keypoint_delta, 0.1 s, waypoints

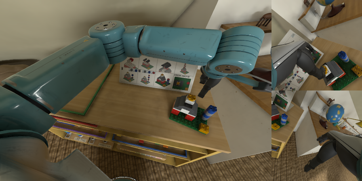R 455 258 -19, 0 100 0, 53 0 85, 96, tips 15 -12 123, 21 106 124, 4 106 125. L 254 296 267, 1 100 0, -51 0 -86, 37, tips 16 -10 117, 16 -79 111, 6 -44 75. Base. Head 32 49. Camera 456, 0 76 66, 100 0 0

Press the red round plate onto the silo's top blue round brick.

R500500500500500500500500500 L418499544504500517489500482t501485489i501509496m500501500 B500500500 E499500
